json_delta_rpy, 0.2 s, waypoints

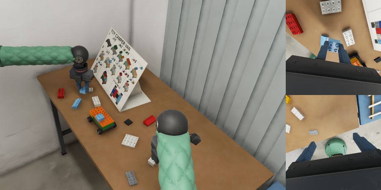R 732 -105 255, 0 0 -100, 0 -100 0, 110. L 679 587 89, 1 0 -100, 73 -68 1, 30. Base. Camera 407 -499 993, 38 66 -65, 89 -46 5

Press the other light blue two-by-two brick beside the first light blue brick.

{"right": {"position": {"x": -0.1, "y": 0.1, "z": 0.0}, "rotation": {"roll": 0.1, "pitch": -0.1, "yaw": 0.0}}, "left": {"position": {"x": 23.5, "y": -122.6, "z": 16.9}, "rotation": {"roll": -0.1, "pitch": 0.3, "yaw": -25.2}, "grip": 0.00}, "base": {"forward": -0.1, "left": -0.7, "turn_left": 0.0}}
